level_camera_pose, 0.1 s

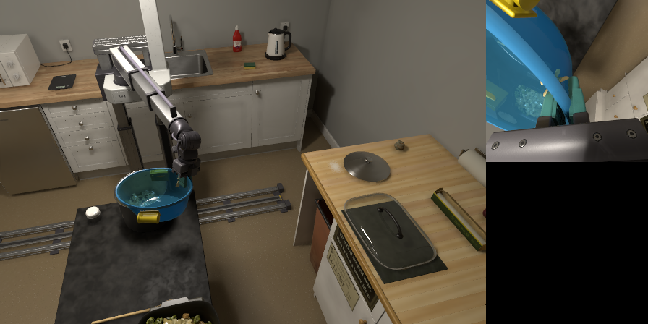R -227 899 888, -19 96 -20, 67 27 69, 9. Base. Camera 2107, 0 67 75, 100 0 0
R443725472481596480567527569009 B500500500

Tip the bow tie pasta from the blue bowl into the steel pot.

R438724459484596477556529578000
